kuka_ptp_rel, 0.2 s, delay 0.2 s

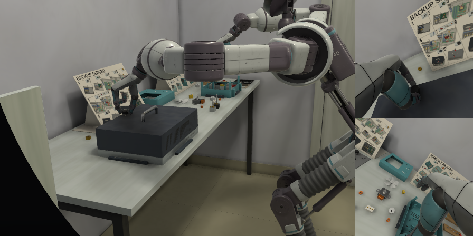R joints 61 105 -23 127 82 -56 38, 582 -464 1014, 0 0 -100, 100 0 0, 119, tips 21 -28 143, 30 144 145, 6 145 145. L joints 134 66 -104 114 56 -69 71, 763 354 920, 3 2 -100, -96 -27 -4, 10, tips 22 -37 153, 23 -79 155, 9 -56 79. Torso joints 338. Base. Camera -32 1628 1325, 38 -88 -29, -92 -39 -4

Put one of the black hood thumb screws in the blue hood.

R: PTP_REL {A1 -0.04, A2 -0.05, A3 0.05, A4 -0.03, A5 -0.02, A6 -0.05, A7 -0.01}
L: GRIP(15.6)
L: SET_thumb({thumb_x -1.0, thumb_y 11.1, thumb_z 1.0})
L: SET_index({index_x -1.0, index_y -11.1, index_z 1.1})
L: SET_middle({middle_x 0.0, middle_y 0.0, middle_z 2.1})
